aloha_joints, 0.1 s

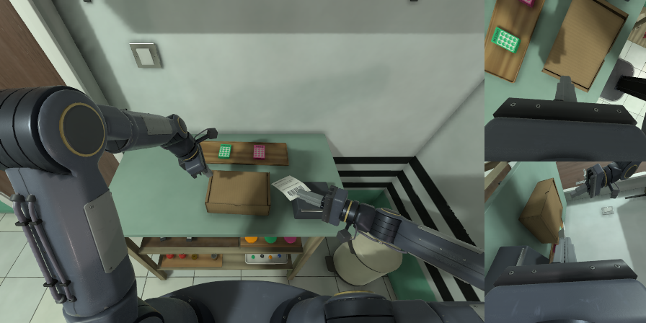R joints 90 58 65 128 29 24 -37, 402 -181 149, 53 82 -20, 18 13 98, 0. L joints -26 34 -26 101 19 42 97, 489 111 139, 11 -32 -94, -95 -30 -1, 0. Torso joints 536. Base. Head 0 50. Camera 49 -1 726, 64 0 -77, 0 -100 0
[-0.446, 0.602, -0.452, 1.770, 0.333, 0.733, 1.696, 0.00, 1.570, 1.019, 1.135, 2.241, 0.502, 0.414, -0.649, 0.00, 0.536, 0.000, 0.000, 0.000, 0.001, 0.873]

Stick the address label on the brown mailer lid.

[-0.446, 0.602, -0.452, 1.770, 0.333, 0.734, 1.695, 0.00, 1.373, 0.959, 1.047, 2.130, 0.460, 0.547, -0.562, 0.00, 0.536, 0.000, 0.000, 0.000, 0.002, 0.872]
